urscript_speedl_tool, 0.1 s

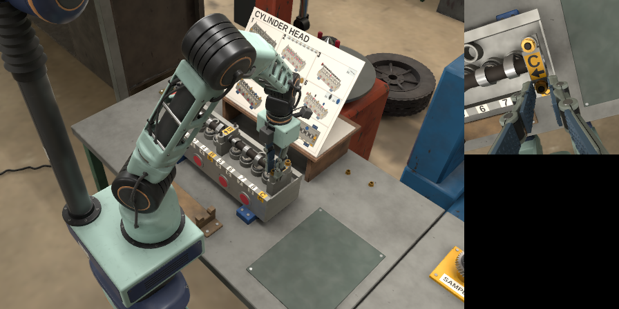R 116 905 847, 0 100 0, 66 0 -75, 21. Base. Camera 1120, 0 71 70, 100 0 0

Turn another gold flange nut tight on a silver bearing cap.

speedl(in_tool([0.000, 0.000, 0.000, 0.00, 0.00, 0.00]), a=5)
rq_move(255)
set_base([0.000, 0.000, 0.00])
